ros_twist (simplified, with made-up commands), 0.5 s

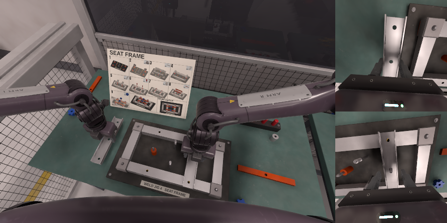R 345 -90 82, 1 0 -100, -21 -98 -1, 56. L 417 277 62, 0 -1 -100, -22 -98 1, 43. Base. Head 3 56. Camera 127 6 713, 56 2 -83, 4 -100 0

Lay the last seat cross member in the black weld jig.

right_twist: {linear: {x: 0.102, y: -0.121, z: 0.019}, angular: {x: 0.00, y: 0.01, z: -0.24}}
right_gripper: {position: 0.042}
left_twist: {linear: {x: -0.040, y: -0.222, z: 0.047}, angular: {x: 0.01, y: 0.00, z: 0.00}}
left_gripper: {position: 0.034}
cmd_vel: {linear: {x: 0.000, y: 0.000}, angular: {z: 0.000}}
head: {pan: 0.00, tilt: 0.00}
